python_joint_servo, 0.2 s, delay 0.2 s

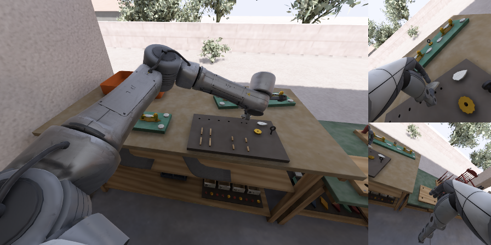R joints 16 137 -14 127 110 -36 35, 502 -452 254, 0 0 -100, 100 0 0, 104, tips 9 -10 133, 25 112 135, 7 113 135, -11 113 131. L joints 95 36 -97 88 62 -72 100, 777 63 61, 0 1 -100, -95 -33 0, 8, tips 17 -34 122, 18 -67 124, 7 -49 68, -11 -47 60. Torso joints 571. Base. Head 29 39. Camera 130 40 481, 68 38 -63, 49 -87 0
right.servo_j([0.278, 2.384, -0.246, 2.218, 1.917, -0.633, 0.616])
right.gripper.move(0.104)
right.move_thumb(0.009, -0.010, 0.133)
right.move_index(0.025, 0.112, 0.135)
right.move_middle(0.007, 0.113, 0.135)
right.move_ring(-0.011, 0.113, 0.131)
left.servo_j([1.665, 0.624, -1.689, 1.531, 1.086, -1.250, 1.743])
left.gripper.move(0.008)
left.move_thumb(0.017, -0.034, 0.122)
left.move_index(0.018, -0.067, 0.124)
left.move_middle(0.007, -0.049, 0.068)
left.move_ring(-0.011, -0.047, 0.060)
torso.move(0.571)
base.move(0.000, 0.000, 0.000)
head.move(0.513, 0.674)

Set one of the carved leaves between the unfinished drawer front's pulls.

right.servo_j([0.278, 2.386, -0.244, 2.220, 1.917, -0.633, 0.618])
left.servo_j([1.677, 0.821, -1.647, 1.711, 1.079, -1.145, 1.538])
left.gripper.move(0.000)
left.move_thumb(0.017, -0.039, 0.120)
left.move_index(0.019, -0.061, 0.121)
head.move(0.511, 0.675)
